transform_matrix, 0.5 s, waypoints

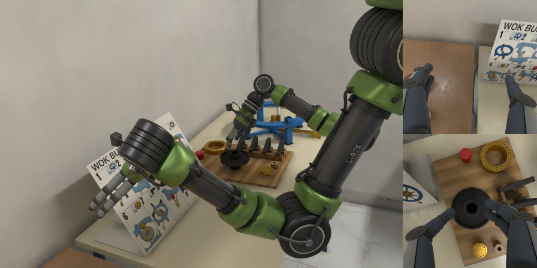R 588 -214 124, 40 -7 -91, -17 -98 0, 55, tips 0 -36 145, 12 35 147, -12 35 147. L 590 400 286, 67 0 -74, 0 -100 0, 126, tips 0 75 145, 12 -74 147, -12 -74 147. Base. Camera 73 916 719, 46 -79 -41, -88 -47 -8
right matrix: 0.899 -0.173 0.403 0.588 -0.157 -0.985 -0.072 -0.214 0.409 0.002 -0.912 0.124; gripper: 0.055; thumb: 0.000 -0.036 0.145; index: 0.012 0.035 0.147; middle: -0.012 0.035 0.147
left matrix: 0.743 0.000 0.670 0.590 -0.001 -1.000 0.001 0.400 0.670 -0.001 -0.743 0.286; gripper: 0.126; thumb: 0.000 0.075 0.145; index: 0.012 -0.074 0.147; middle: -0.012 -0.074 0.147
base: 0.000 0.000 0.000

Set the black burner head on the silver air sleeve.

right matrix: 0.900 -0.165 0.403 0.588 -0.149 -0.986 -0.069 -0.217 0.408 0.002 -0.913 0.079; thumb: 0.000 -0.037 0.145; index: 0.012 0.036 0.147
